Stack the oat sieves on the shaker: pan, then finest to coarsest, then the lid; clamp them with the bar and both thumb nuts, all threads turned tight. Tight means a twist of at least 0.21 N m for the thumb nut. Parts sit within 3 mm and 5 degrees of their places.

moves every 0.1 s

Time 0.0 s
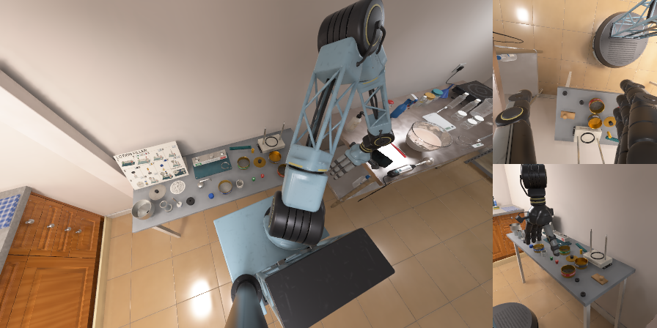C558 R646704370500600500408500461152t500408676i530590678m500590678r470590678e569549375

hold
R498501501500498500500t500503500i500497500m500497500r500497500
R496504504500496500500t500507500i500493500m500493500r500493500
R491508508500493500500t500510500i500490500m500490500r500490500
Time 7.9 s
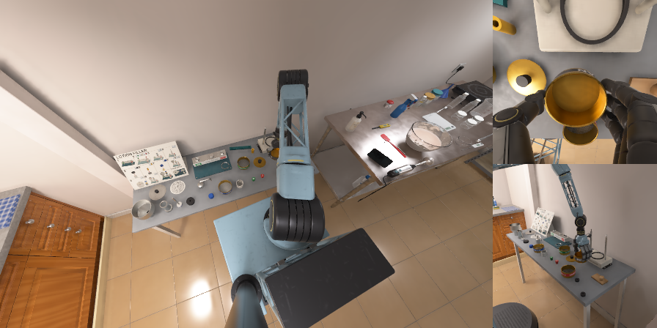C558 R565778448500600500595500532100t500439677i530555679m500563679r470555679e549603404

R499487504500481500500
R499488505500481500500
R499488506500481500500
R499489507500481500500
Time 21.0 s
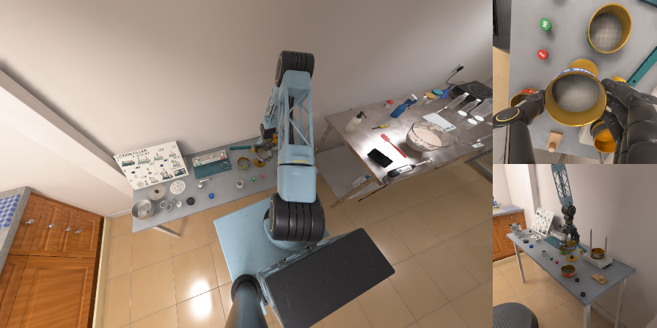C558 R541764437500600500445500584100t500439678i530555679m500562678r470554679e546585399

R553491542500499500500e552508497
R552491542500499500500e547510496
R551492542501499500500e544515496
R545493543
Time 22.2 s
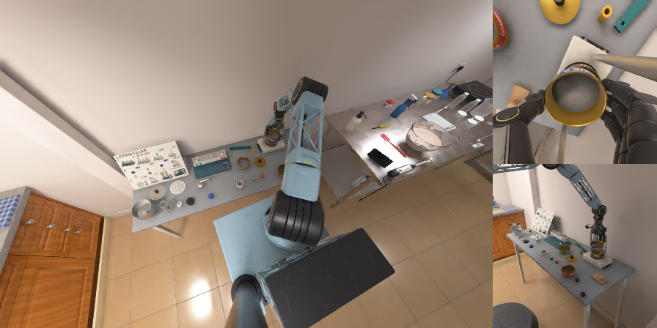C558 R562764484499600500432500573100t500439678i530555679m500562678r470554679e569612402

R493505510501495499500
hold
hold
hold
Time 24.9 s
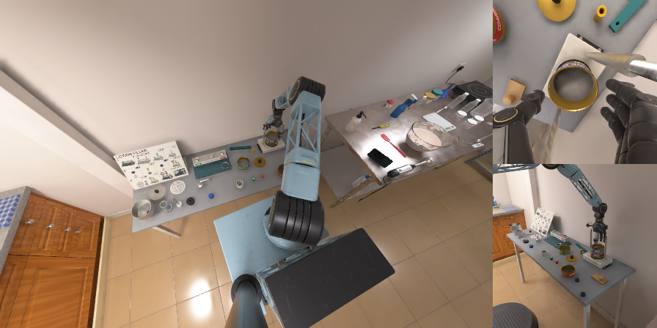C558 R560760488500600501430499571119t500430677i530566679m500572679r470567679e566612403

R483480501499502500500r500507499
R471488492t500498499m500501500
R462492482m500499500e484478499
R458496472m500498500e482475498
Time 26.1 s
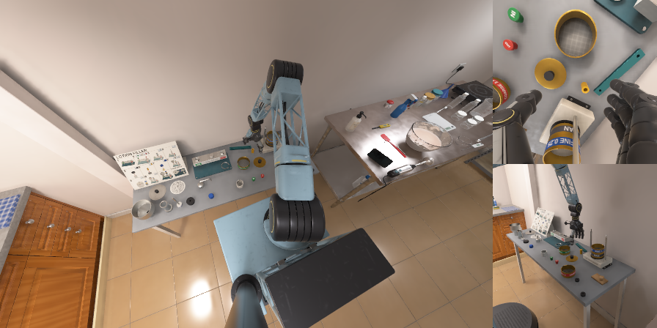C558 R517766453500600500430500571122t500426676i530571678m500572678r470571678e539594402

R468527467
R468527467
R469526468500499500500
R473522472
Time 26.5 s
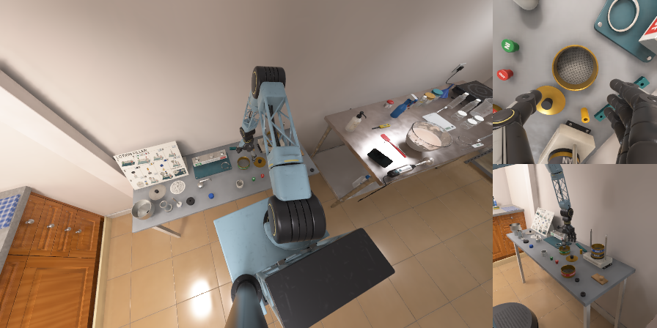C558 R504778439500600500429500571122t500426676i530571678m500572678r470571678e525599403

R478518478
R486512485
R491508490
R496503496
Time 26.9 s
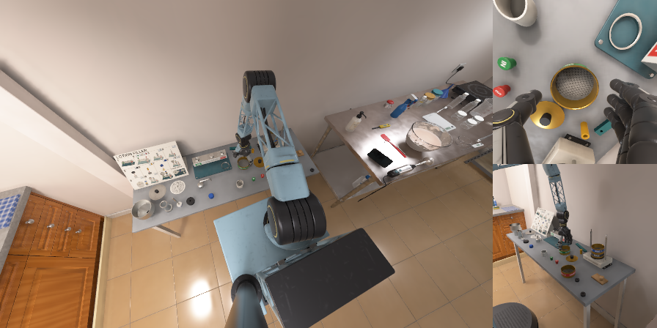C558 R499782433500600500429500571122t500426676i530571678m500572678r470571678e516602402

hold
hold
hold
hold
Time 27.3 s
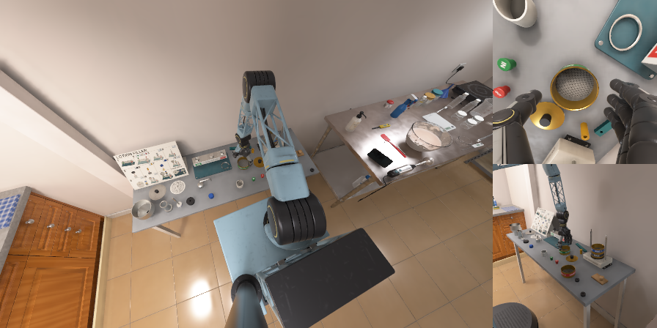C558 R499782433500600500429500571122t500426676i530571678m500572678r470571678e516603402

R500505499t500501500i500498500r500499500
R500511499t500505500i500495500m500496500r500496500
R500519499
R500523499i500497500m500496500
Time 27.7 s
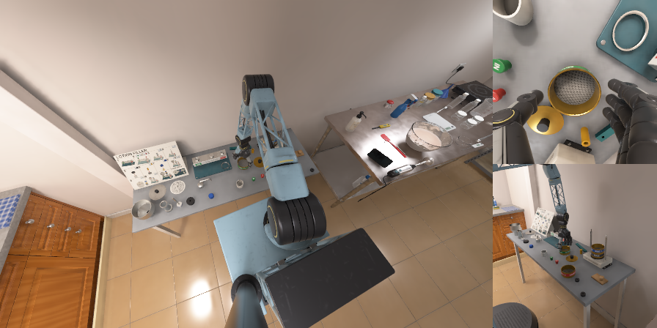C558 R499788433500600499429500571115t500430676i530567678m500569678r470568678e515607403

R500521499t500501500m500501500r500499500
R500515500t500504500i500497500m500498500r500498500
R500507500t500500499i500499500r500499500
Rt500502500i500498500m500499500r500499500
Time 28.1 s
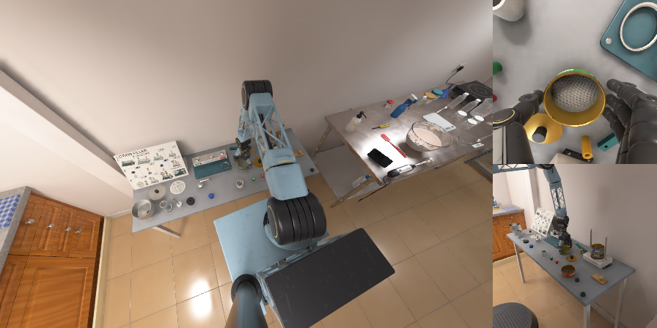C558 R499793433500600500429500571112t500432676i530565678m500567678r470566678e514613404

Rt500499500i500501500m500499500
hold
Rt500509501i500492501m500493501r500492501
Rt500511502m500492501
Rt500511502m500492501r500492501
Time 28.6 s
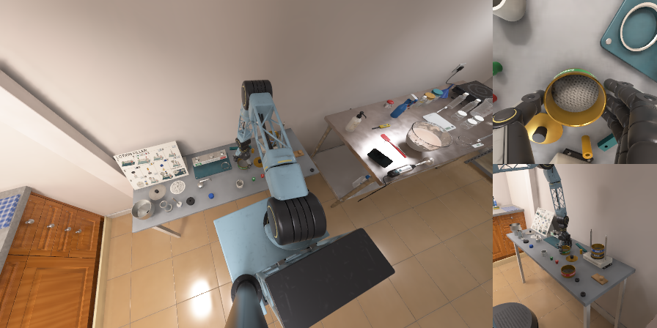C558 R499793433500600500429500571102t500437677i530559679m500563679r470560679e514613404

Rt500511501i500492500m500492500r500492500
Rt500512500i500492500r500492500
R500501500t500512501i500492500r500492500
Ri500492500r500492500
Rt500512501
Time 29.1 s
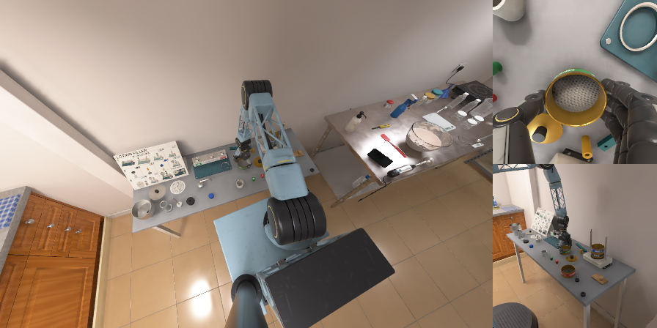C558 R499793433500600500429501571100t500439678i530555679m500563679r470555679e514613404

Rt500513500
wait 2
R501493499
R502484500
R508475503
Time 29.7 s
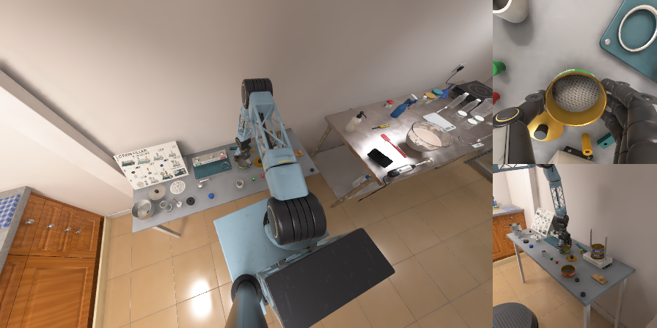C558 R499790433500600500429500571100t500439678i530555679m500563679r470555679e515610403

R517470505
R530469508500501500500
R541470511
R547472513500502500500
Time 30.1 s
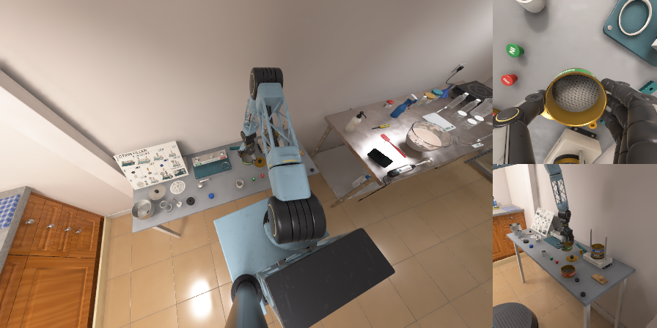C558 R510778436500600500430500571100t500439678i530555679m500563679r470555679e525599403

R549474513
R549475513500502500500
R549475513499502500500
R549476513499503500500
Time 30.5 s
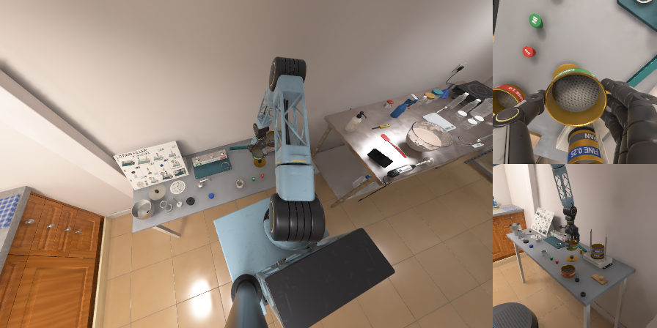C558 R530768442500600500432500573100t500439678i530555679m500563679r470555679e544590401

R549475515500503500500
R549475516500503500500
R548475518500504500500
R547478521500505500500
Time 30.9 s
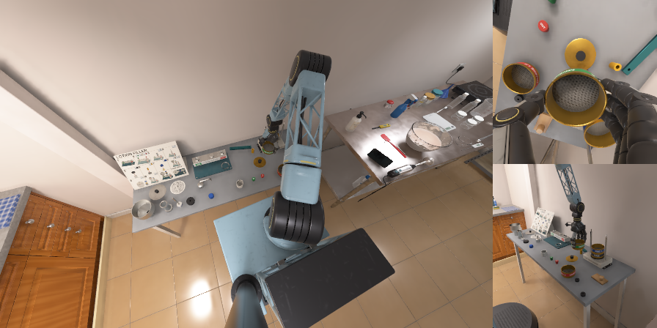C558 R551757448500600500435500576100t500439678i530555679m500563679r470555679e561584397

R545480526500505500500e538499491
R540484532500505500500e533507494
R534488537500505500500e523513498
R520495539
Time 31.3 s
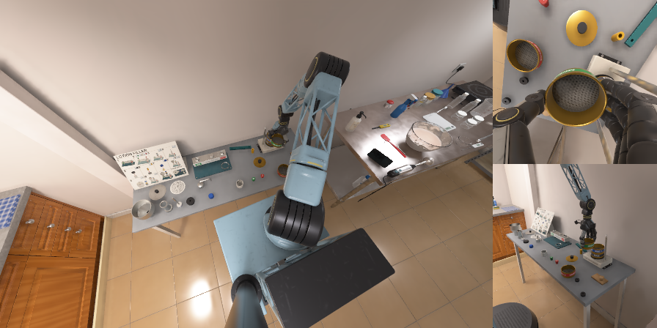C558 R567751461500600500441500581100t500439678i530555679m500563679r470555679e574587395

R506500538
R491505537501498500500
R481508537501494500500
R478509532501491500500
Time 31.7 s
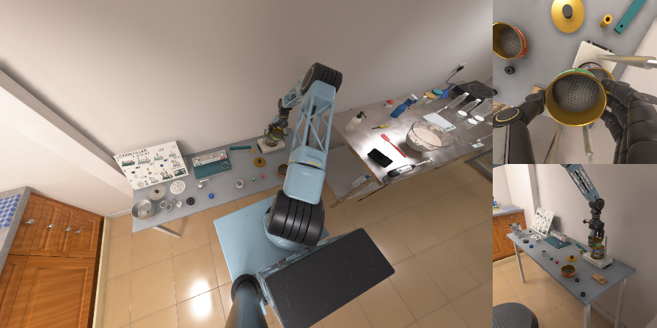C558 R566752477499600499439500579100t500439678i530555679m500563679r470555679e573598399

R482509526501490499500
R488506518501491499500
R493503510501494500500
R498501504
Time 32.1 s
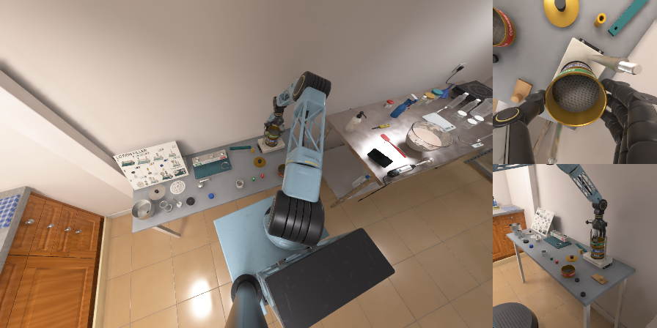C558 R561755485500600499430500571100t500439678i530555679m500563679r470555679e569606402

hold
hold
hold
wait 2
R500502500
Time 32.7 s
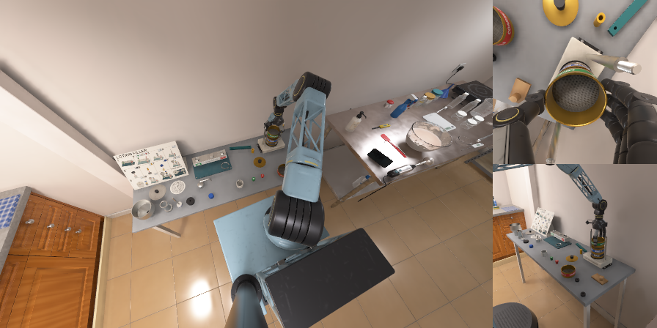C558 R560755486500600500429500571100t500439678i530555679m500563679r470555679e569607402

R500505500
R500508500
R500509500
R500509499
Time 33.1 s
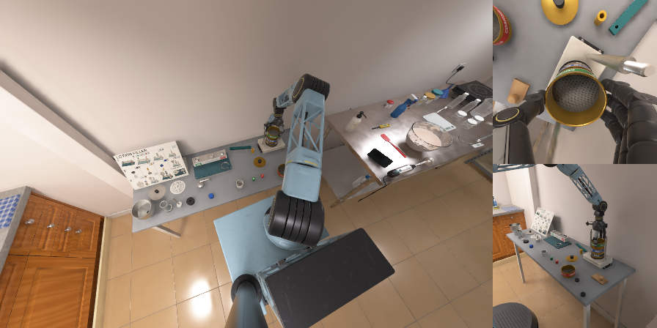C558 R561758486500600500429500571100t500439678i530555679m500563679r470555679e569609402

R500509499
R500505500
hold
hold
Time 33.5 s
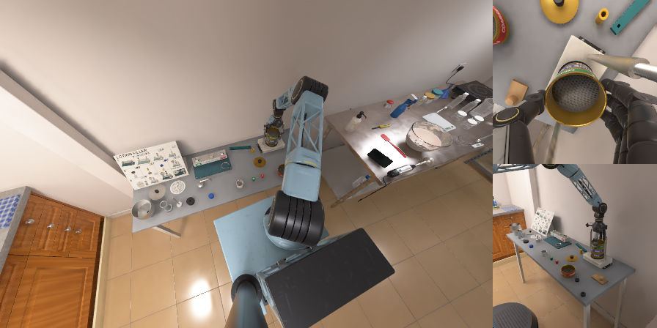C558 R561761486500600500429500571100t500439678i530555679m500563679r470555679e569611403

Rt500510500i500495500m500494500r500495500
Rt500503500i500498500m500498500r500498500
R500498500t500499500i500501500m500501500r500501500
R500496500
R500490500i500501500m500501500r500501500
R500484500t500499500i500501500m500501500r500501500
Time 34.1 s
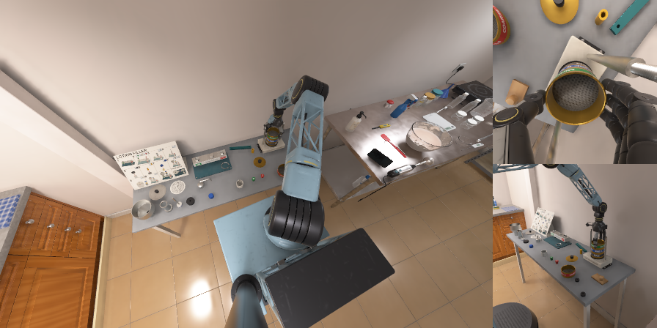C558 R561759486500600500429500571104t500437678i530556679m500564679r470557679e569610402

R499478501t500497500i500503500m500503500r500503500
R500478501500501500500t500493500i500510500m500507500r500509500
R506481498500502500500t500490499i500514500m500511500r500513500
R513487491499503500500i500512499r500511499
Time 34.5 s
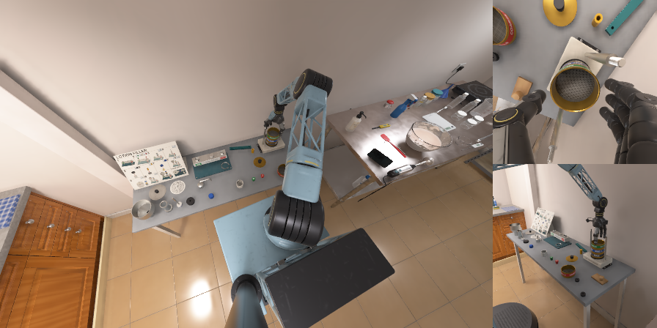C558 R561751486500600501430500572116t500432678i530565679m500571679r470564679e570602401

R522490480499503500500m500505499r500507499
R528490469500503500500t500497499m500500499
R527491459
R524492453500502500500m500498500e523468482
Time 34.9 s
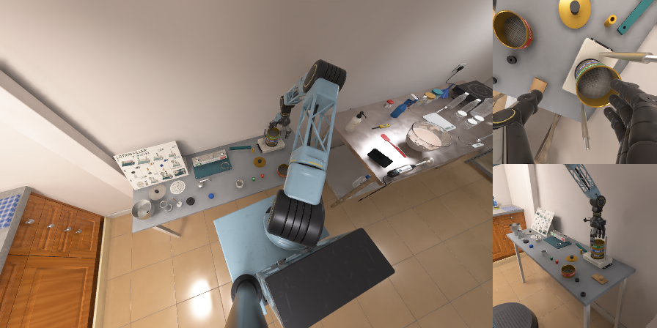C558 R571747474500600501433500574124t500427676i530571678m500574678r470571678e576591396

R518497449499501500500m500498500e519471483
R514502448499499500500m500497500e514475485
R509512450m500498500e508485491
R507522454499499500500e505496496
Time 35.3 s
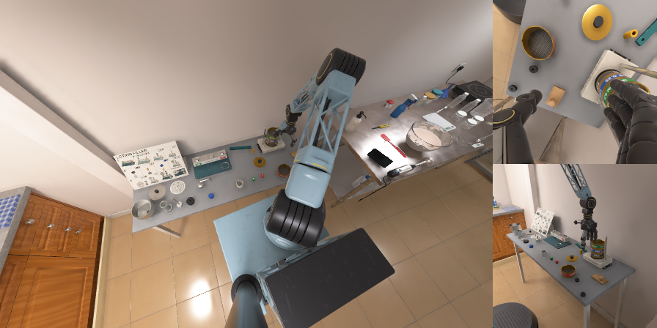C558 R578748453500600501433500574122t500427676i530571678m500572678r470571678e582581390

R505531457499499500500
R504535460499498500500
R502537460
R502538461500498500500
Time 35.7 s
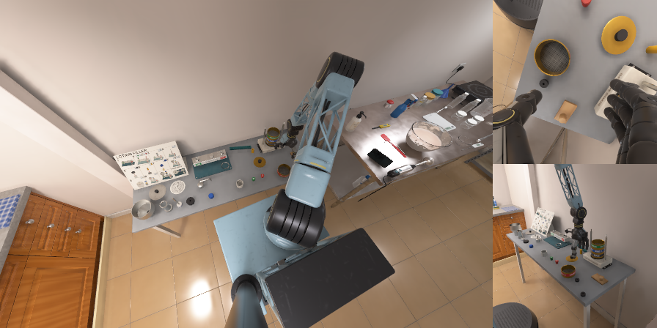C558 R580761436500600500432500573122t500427676i530571678m500572678r470571678e583585391

R502538462500498500500
R501537463
R501532467500499500500
R502526473
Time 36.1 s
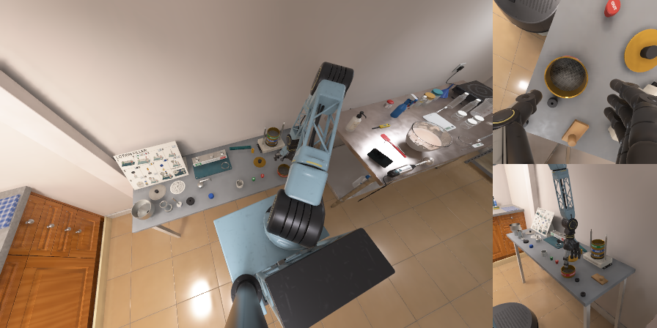C558 R580777420500600500430500571122t500427676i530571678m500572678r470571678e581594395

R502518482500499500500
R500510489
R500504495
hold
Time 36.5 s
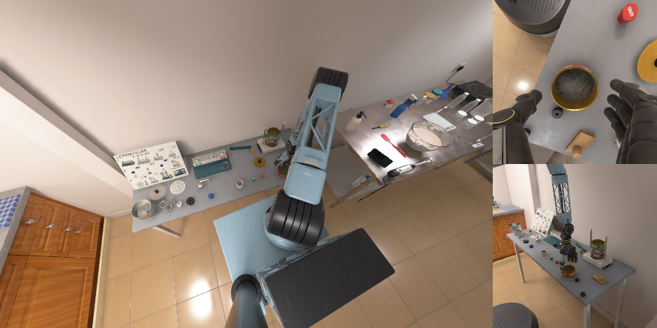C558 R581782415499600500429499571122t500427676i530571678m500572678r470571678e580598397

R500500500
hold
hold
R500505500t500503500i500497500m500496500r500497500
R500512500t500504500i500495500m500495500r500496500
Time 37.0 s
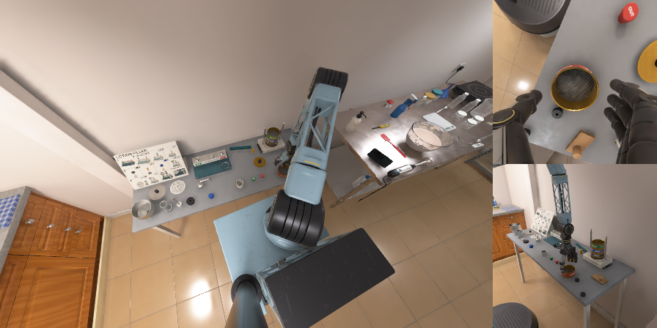C558 R581783415500600500429500571121t500427676i530571678m500571678r470571678e580599397

R500520500t500502500i500499500m500499500r500501500
R500523500t500503500i500499500m500499500r500499500
R499521500t500499500i500499500m500498500
R499515500t500502500i500498500r500497500
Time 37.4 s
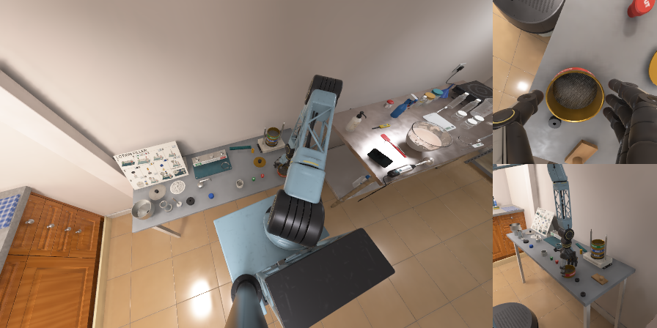C558 R581791415499600500429500571115t500430676i530568678m500568678r470569678e580607399

R500508500t500503500i500497500m500497500r500499500
Rt500501500i500499500m500499500
Rt500502500i500499500m500498500r500499500
Rt500506500i500497500m500497500r500496500
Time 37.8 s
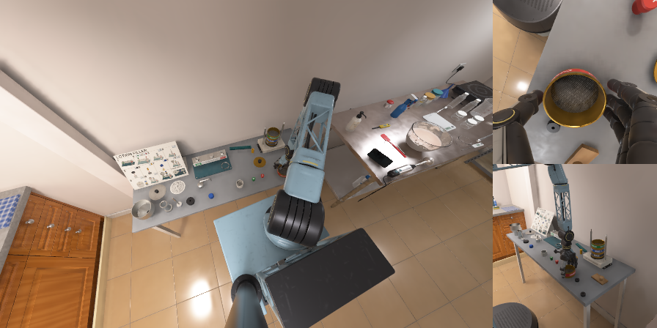C558 R581793415499600500429500571112t500431676i530566678m500566678r470568678e580609399

Rt500507501i500492501m500492501r500493501
Rt500512502m500492501r500492501
Rt500511501i500492500m500492500r500492500
Rt500512501i500492500m500492500r500492500
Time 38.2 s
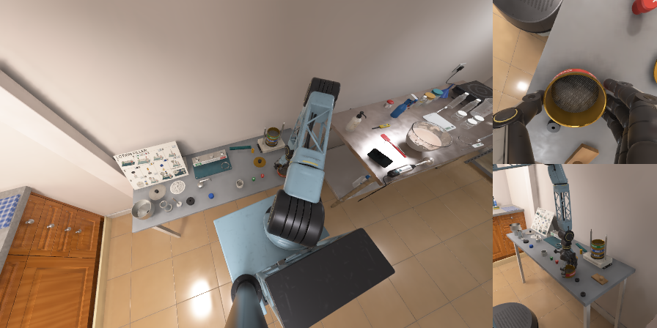C558 R581793415500600500429500571101t500438677i530559679m500562678r470560679e579609399

Ri500492500r500492500
Rt500511501i500492500r500492500
Rt500512501i500492500r500492500
hold
Rt500513500
hold
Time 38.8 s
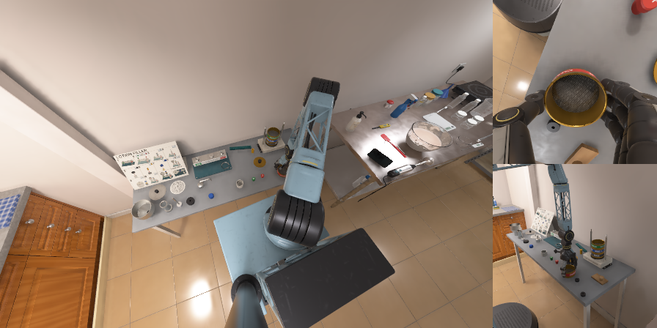C558 R581793415500600500429500571100t500439678i530554679m500563678r470555679e579609399

hold
R500493500
R500483501
R499471507
R498463515
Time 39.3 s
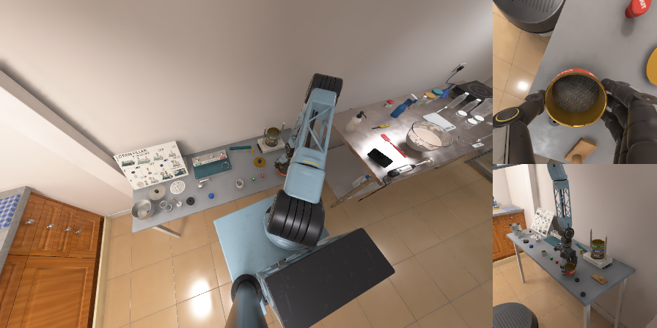C558 R581787416500600500429500571100t500439678i530554679m500562678r470555679e579603398

R497459525500501500500
R496458532
R495458537500502500500
R495459539500503500500
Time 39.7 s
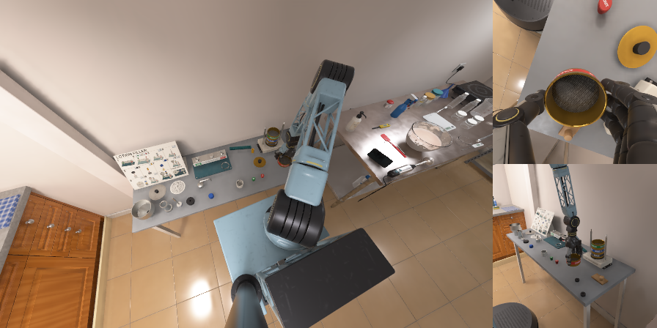C558 R579770428500600500430500572100t500439678i530554679m500562678r470555679e581590394

R495459540500503500500
R495460539500503500500
R495461540500504500500
R494462541500504500500
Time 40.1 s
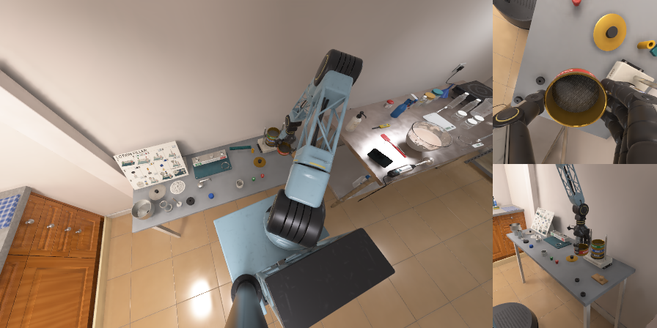C558 R577753445500600500434500575100t500439678i530554679m500562678r470555679e580581391

R492466543500505501500
R491471545500505500500
R487481548500505500500
R481492549500504500500
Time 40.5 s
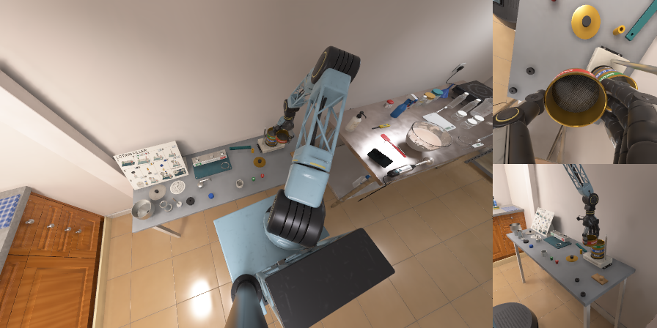C558 R573741464500600500440500580100t500439678i530554679m500562678r470555679e577581392

R477502545501500500500
R475507539501495500500
R478509532501491500500
R484508526501490500500
